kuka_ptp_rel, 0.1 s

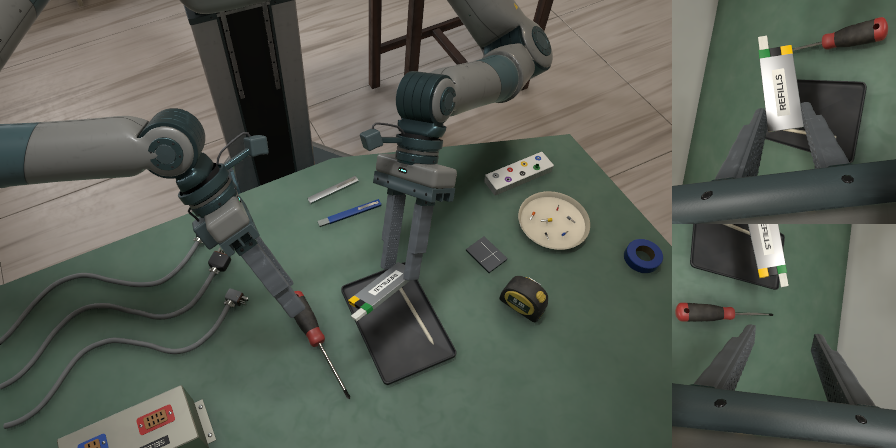R joints 80 42 -87 117 -127 63 -16, 668 -99 202, 54 32 -78, 82 3 57, 70. L joints 38 30 -46 120 -147 79 -14, 644 82 128, 59 -35 -73, -80 -37 -47, 43. Torso joints 751. Camera 1068 -125 963, -53 14 -83, 31 95 -5

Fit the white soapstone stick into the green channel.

L: PTP_REL {A1 -0.51, A2 -1.45, A3 0.31, A4 0.00, A5 -1.98, A6 2.04, A7 3.31}
L: GRIP(33.2)
